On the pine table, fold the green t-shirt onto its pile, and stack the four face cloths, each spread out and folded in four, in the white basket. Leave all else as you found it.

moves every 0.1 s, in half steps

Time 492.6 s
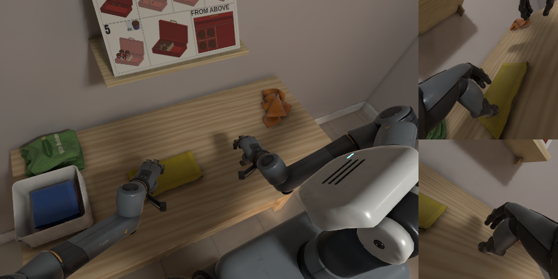C555 R554718390491596527474471592044t517517624i526577625m506578625r485578621e643635365 L479726360504598521481522404054t516489623i527418625m506417624r484417621e433643257

R550492527496510498500 L507500521490528503500
R548498528496510498500 L511504524492530502500
R546500529497510499500i500499500r500499500e519472485 L510506526492532502500e502480536
R547502531497510499500m500499500 L510506526491534505500e515454579
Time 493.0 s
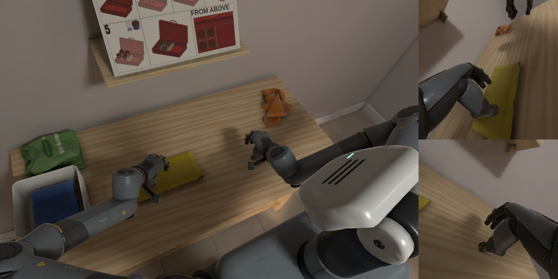C555 R565717396494597525480474595045t517516624i526577625m506578625r485578621e649629360 L480726365506599514460515410054t516489623i527418625m506417624r484417621e433637268

R549502534497510499500 L514510524491534505500
R551504538497512499500t500501500 L507510528491534505500
R552506539498512501500t500501500 L510514526491532505500
R550506540500512500500 L509512525494530506500
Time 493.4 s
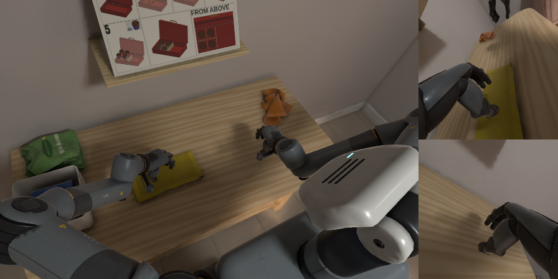C555 R576718404496597524488476596044t517517624i526577625m506577625r485577621e653625357 L483729370506600506438508422054t516489623i527418625m506417624r484417621e439627286

R550506540499512498500 L507512521496528505500
R549504541497512499500 L505512518496524505500
R550506543497512499500i500499500r500499500 L506512515496522505500
R549506541497512499500t500501500m500499500 L506514510498518504500
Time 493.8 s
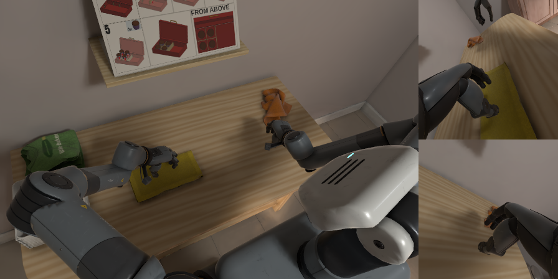C555 R587719413499597522497478597043t517517624i526576625m506577625r485577621e655622354 L484732374503600502424504435054t516489623i527418625m506417624r484417621e445626297

R546506541500512500500r500499500 L505516509498516501500
R543506540500510500500t500505500i500498500m500498500 L502518508498516501500
R541506539500510500500t500501500i500499500m500499500 L502520508499516503500
R539506536498510501500 L501522506499514503500
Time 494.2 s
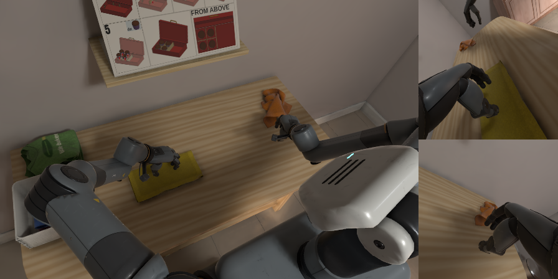C555 R597720421501598522504478598039t517520624i526575625m506575625r485576621e656621353 L485735376502600501416502445054t516489623i527418625m506417624r484417621e449629302

R535506533498510501500 L503522505498512501500
R532504528499508498500e494494506 L503520505498512501500
R527502524499506498500r500499500e494494506 L502518503499510503500
R522502522500506500500 L499514503501508502500
